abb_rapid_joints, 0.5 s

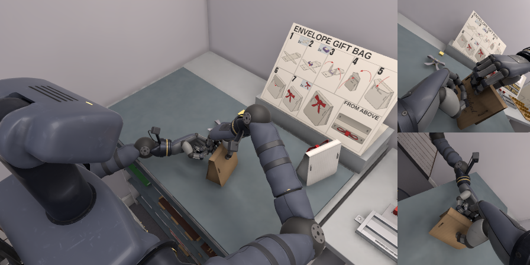R joints 60 13 -57 87 82 -82 -39, 486 59 914, 0 0 -100, -19 98 0, 31, tips 15 24 124, 21 70 125, 4 70 124, -13 68 122, -28 69 109. L joints -5 34 -16 118 61 -25 51, 481 102 883, 19 -95 -25, -98 -20 0, 0, tips 18 -40 106, 20 -51 108, 7 -44 67, -10 -42 59, -22 -40 53. Torso joints 658. Base. Camera 32 -340 1652, 47 51 -72, 68 -73 -7
T_ROB_R: MoveAbsJ [60.5,13.3,-57.0,87.4,81.8,-82.2,-38.8], vmax, fine, tool0;
T_ROB_R: g_MoveTo 31.0;
T_ROB_R: Set_thumb [15.1,24.1,123.6];
T_ROB_R: Set_index [20.9,70.2,124.7];
T_ROB_R: Set_middle [3.6,69.8,124.5];
T_ROB_R: Set_ring [-12.8,68.3,121.9];
T_ROB_R: Set_little [-27.5,68.7,109.0];
T_ROB_L: MoveAbsJ [-5.3,33.7,-15.7,118.0,61.3,-25.3,50.6], vmax, fine, tool0;
T_ROB_L: g_MoveTo 0.0;
T_ROB_L: Set_thumb [17.6,-39.8,106.1];
T_ROB_L: Set_index [19.8,-50.7,107.6];
T_ROB_L: Set_middle [6.5,-43.6,66.7];
T_ROB_L: Set_ring [-9.7,-42.1,58.9];
T_ROB_L: Set_little [-21.8,-40.4,53.3];
Set_torso [658.2];
Set_base [0.0,0.0,0.0];

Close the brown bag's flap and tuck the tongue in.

T_ROB_R: MoveAbsJ [60.4,13.5,-56.9,87.2,82.0,-82.3,-39.1], vmax, fine, tool0;
T_ROB_R: g_MoveTo 15.2;
T_ROB_R: Set_thumb [15.0,28.5,122.9];
T_ROB_R: Set_index [20.9,69.2,124.7];
T_ROB_R: Set_middle [3.6,67.8,124.5];
T_ROB_R: Set_ring [-12.7,66.9,121.8];
T_ROB_R: Set_little [-27.5,67.6,108.9];
T_ROB_L: MoveAbsJ [-6.0,36.3,-15.0,118.3,64.3,-24.3,49.7], vmax, fine, tool0;
T_ROB_L: g_MoveTo 0.1;
T_ROB_L: Set_thumb [17.6,-41.8,105.1];
T_ROB_L: Set_index [20.2,-48.8,106.0];
T_ROB_L: Set_middle [6.5,-43.6,67.3];
T_ROB_L: Set_ring [-9.7,-41.1,59.9];
T_ROB_L: Set_little [-20.8,-40.4,54.2];
